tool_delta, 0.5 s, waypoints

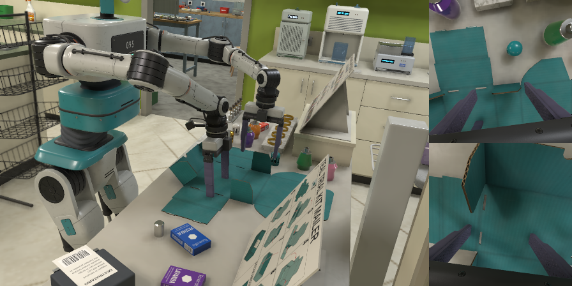R 57 600 1111, 10 99 -4, 35 0 94, 127. L 198 537 1255, 0 100 0, 94 0 -34, 104. Base. Camera 1415, 3 38 92, 100 -8 0

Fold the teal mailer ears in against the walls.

R504499515500501498501 L500508532499500500500 B500500500
